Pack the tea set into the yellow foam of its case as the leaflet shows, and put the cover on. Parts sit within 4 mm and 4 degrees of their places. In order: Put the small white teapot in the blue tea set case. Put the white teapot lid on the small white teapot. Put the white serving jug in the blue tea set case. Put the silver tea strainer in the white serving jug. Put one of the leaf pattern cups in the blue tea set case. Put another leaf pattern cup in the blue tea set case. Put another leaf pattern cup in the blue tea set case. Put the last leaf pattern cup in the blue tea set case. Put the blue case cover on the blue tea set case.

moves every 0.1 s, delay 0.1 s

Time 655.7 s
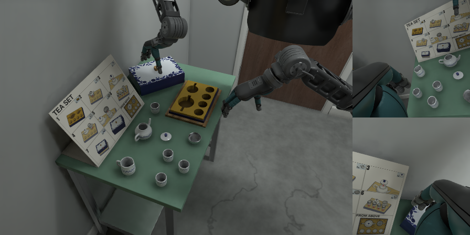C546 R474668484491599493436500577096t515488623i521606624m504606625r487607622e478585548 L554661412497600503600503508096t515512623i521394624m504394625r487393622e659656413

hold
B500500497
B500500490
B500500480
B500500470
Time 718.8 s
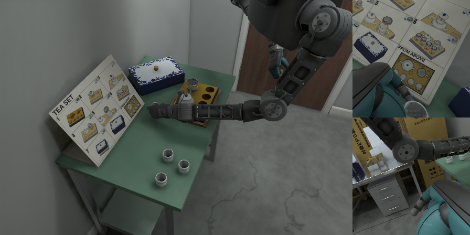C546 R629701505555560442428500431039t515510624i515584626m506544574r490540566e585655631 L474735492477556580596499528023t515481624i515428625m506456567r490460560e592682439

L508479504
L517471508500501500500m500500497r500499498
L527467512500502500500
L535466515500502500500e535509497
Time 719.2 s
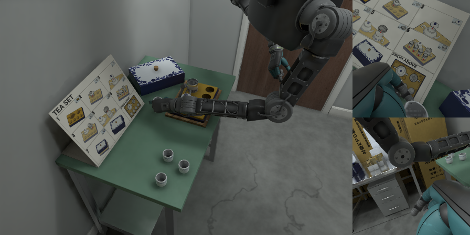C546 R629701505556560442428501431039t515510624i515584626m506544574r490540566e585655631 L479725494478556580596499527023t515481624i515428625m506456564r490459557e597684439

L542469519500503500500t502482497m500499499r500499499e536506492
L546473521e535503487
L548477523500503500500e536503492
L549481523501503500500
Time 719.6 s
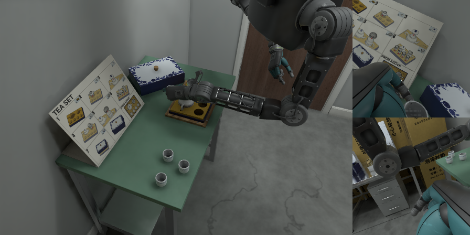C546 R629701505556560442428501431039t515510624i515584626m506544574r490540566e585655631 L496713502480556580597500525024t515481624i515428625m506455563r490458556e612687437

L550485524501503500500
L551489524501503500500
L552493524500503500500
L552499524500503500500
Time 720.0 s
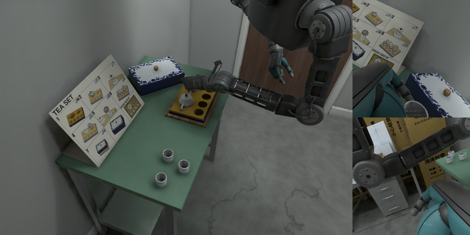C546 R629701505556560442428501431039t515510624i515584626m506544574r490540566e585655631 L517707512483555581598499521024t515481625i515428625m506455563r490458556e629688439

L551506524500503500500
L548515522500503500500
L540523518
L527529512501502500500
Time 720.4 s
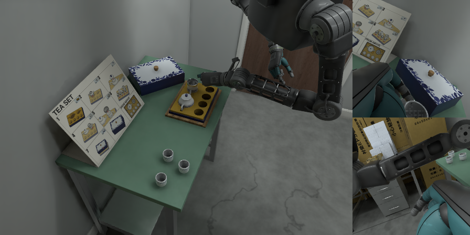C546 R630701505556560442428501431039t515510624i515584626m506544574r490540566e585655631 L537710521486556582598500517024t515481625i515428625m506455563r490458556e646685443

L516530507
L506525502500502500500
L502516501
L500507500
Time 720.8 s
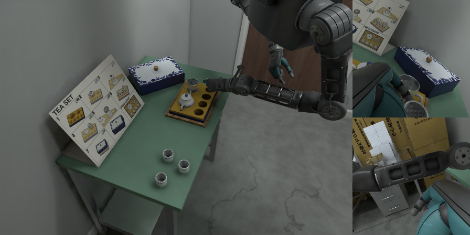C546 R630701505555560442428500431039t515510624i515584626m506544574r490540566e585655631 L543721524488555582599500515024t515481625i515428625m506455563r490458556e651684442

hold
hold
hold
L500504500500499499500
L500509500
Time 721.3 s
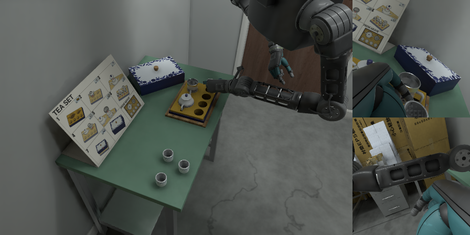C546 R629701505555560442428500431039t515510624i515584626m506544574r490540566e585655631 L543722524488555582599499515024t515481625i515428625m506455563r490458556e650684441

L500513500
L500514500
L500515500
L500514500
